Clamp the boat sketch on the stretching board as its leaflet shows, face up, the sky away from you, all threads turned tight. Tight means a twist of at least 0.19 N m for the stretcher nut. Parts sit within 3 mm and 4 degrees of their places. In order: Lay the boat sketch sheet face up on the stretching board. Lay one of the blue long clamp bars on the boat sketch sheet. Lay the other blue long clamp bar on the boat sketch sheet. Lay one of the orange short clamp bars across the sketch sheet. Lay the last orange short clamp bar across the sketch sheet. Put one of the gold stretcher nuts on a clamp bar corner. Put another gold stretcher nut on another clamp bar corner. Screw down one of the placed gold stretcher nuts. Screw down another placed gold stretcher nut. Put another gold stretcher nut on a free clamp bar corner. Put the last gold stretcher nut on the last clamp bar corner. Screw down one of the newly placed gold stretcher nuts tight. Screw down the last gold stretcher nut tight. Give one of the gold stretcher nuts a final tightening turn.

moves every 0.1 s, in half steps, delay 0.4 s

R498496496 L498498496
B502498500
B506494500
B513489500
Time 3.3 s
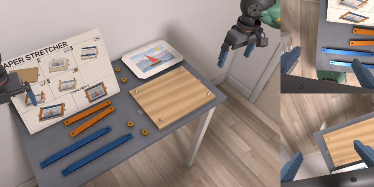C549 R584640409500600500411500454110e694606348 L403651360500600500589500546110e360614242

B519483501
L502500504 B525477501
B529473501
B531472501
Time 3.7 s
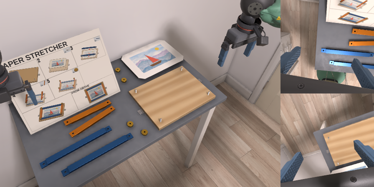C549 R585640411500600500411500454110e694606350 L403651362500600500589500546110e360614244

B533470501
R501494493 B534469500
B534469501
B531471501
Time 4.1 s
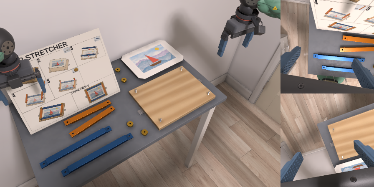C549 R589641429500600500411500454110e698606368 L408652379500600500589500546110e365614261

B527475500
B523479500
L498494492 B518484501
B511490501
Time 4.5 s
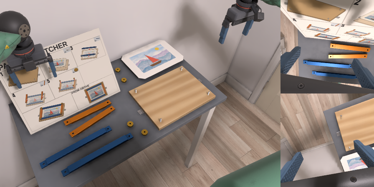C549 R593641448500600500411500454110e703606387 L412651397500600500589500546110e370614279

hold
hold
hold
R502522513492514502500 L507518479500482500460
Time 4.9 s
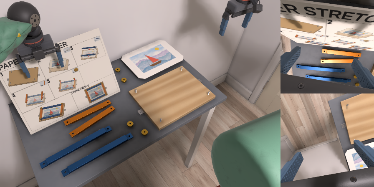C549 R596641458500600500412500453110e706606397 L415651407500600500589500546110e372614288

R505550529482530504460 L515540459500460500460
R504576536467550505460 L521558438500442500460
R497586535452570506460e468510534 L526568422500430500460
R489578528444580504460e462504537 L528574412500422500460
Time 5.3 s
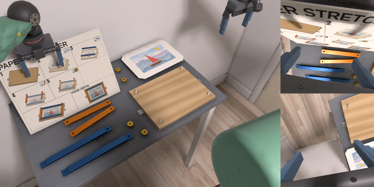C549 R596642458499600498410499457110e705606398 L415652405500600500586500551110e372614287

R479562524442580500460e454504543 L529574410501420497474
R472560538439582495460e445506550 L530576407501416497500
R467562555437582491478e433510558 L530572409500414500500
R461560564434580488500e420512564 L531572411500412500500
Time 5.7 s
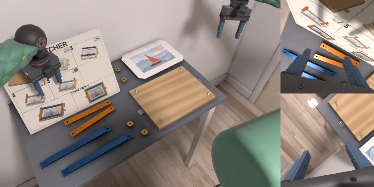C549 R596659466488594469401489505058e701609403 L421667390499600500552501586058e369620275

R453556568432576485500 L530570411499414498500
R443550569428572480500 L528564417499422498500e497526450
R435546566422568479500 L524556428500434500500e497522459
R428540563417562477500 L517544449500456500500e498518474
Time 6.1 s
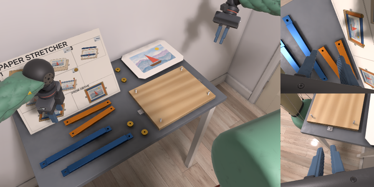C549 R589673477464573442422511562015e690611413 L427683371499600500491500600044e366626260

R426538557415556478500 L511530468500478500500e499510489
R420534560412552477500 L505514484e498504501
R420530564412548477500 Le500508504
R428532563419538480500
